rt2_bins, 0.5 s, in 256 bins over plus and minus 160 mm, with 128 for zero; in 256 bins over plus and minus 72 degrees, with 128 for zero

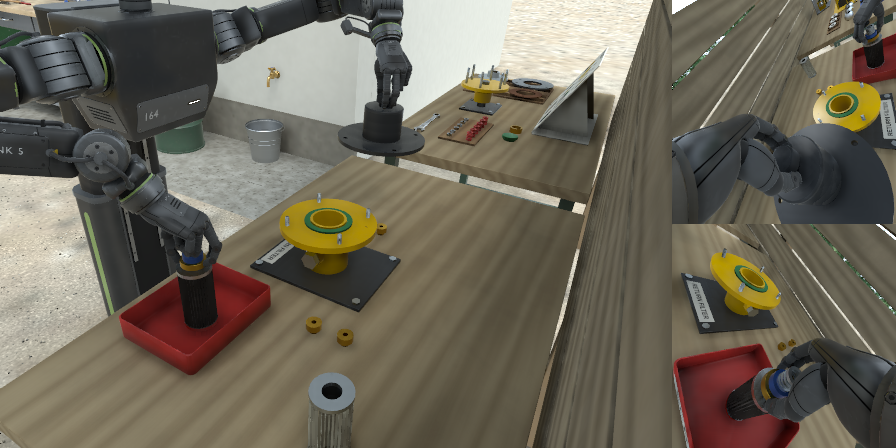R 415 -259 136, 0 0 -100, 86 50 0, 34, tips 13 16 104, 20 63 105, 5 63 105, -8 34 49, -18 33 44. L 507 222 292, 0 0 -100, -71 70 0, 27, tips 13 -19 104, 20 -58 105, 6 -58 105, -9 -36 47, -18 -35 43. Base. Camera 906 -682 572, -42 75 -51, 86 51 4

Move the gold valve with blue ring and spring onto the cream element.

0 130 127 138 128 128 128 193 128 128 128 128 128 128 128 128 128 128 129 127 128 129 127 128 128 128 128 128 128 217 128 128 128 128 128 128 128 128 128 128 128 128 128 128 128 128 128 128
